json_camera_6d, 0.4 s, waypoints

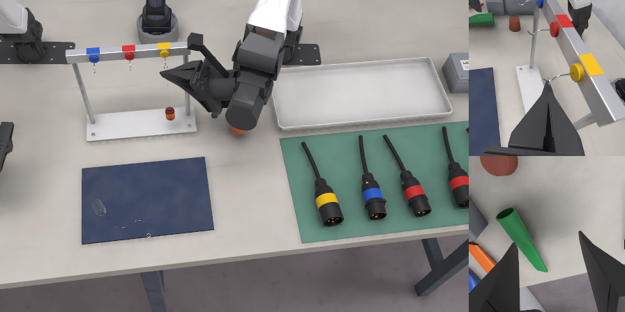R -462 -20 1001, -4 55 83, 100 1 4, 75. L -130 -157 1013, -89 1 45, 25 -82 51, 0. Camera 1793, 5 -51 -86
{"right": {"position": [-0.462, -0.020, 1.001], "rotation": [-0.011, -0.832, 0.555, 0.999, 0.014, 0.040], "gripper": 0.075}, "left": {"position": [-0.130, -0.157, 1.013], "rotation": [-0.377, -0.569, -0.731, 0.251, -0.822, 0.511], "gripper": 0.000}}

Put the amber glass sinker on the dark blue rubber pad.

{"right": {"position": [-0.462, -0.020, 1.001], "rotation": [-0.011, -0.832, 0.555, 0.999, 0.013, 0.040], "gripper": 0.075}, "left": {"position": [-0.130, -0.156, 1.001], "rotation": [-0.378, -0.571, -0.729, 0.256, -0.821, 0.510], "gripper": 0.000}}
